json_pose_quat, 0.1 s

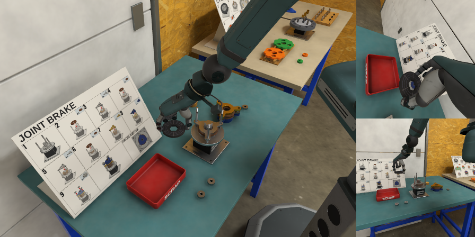R 133 601 191, 9 0 -100, 2 100 1, 44, tips 15 6 124, 15 86 125, 6 44 63. Base. Camera -464 643 790, 73 -7 -69, -10 -100 0
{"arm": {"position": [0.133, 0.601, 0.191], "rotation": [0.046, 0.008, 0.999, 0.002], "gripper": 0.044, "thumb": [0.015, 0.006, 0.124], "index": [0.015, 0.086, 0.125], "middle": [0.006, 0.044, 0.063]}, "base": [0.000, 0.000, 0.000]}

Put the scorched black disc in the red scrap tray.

{"arm": {"position": [0.103, 0.630, 0.154], "rotation": [0.047, -0.015, 0.999, 0.008], "gripper": 0.030, "thumb": [0.016, 0.026, 0.123], "index": [0.017, 0.066, 0.123]}}
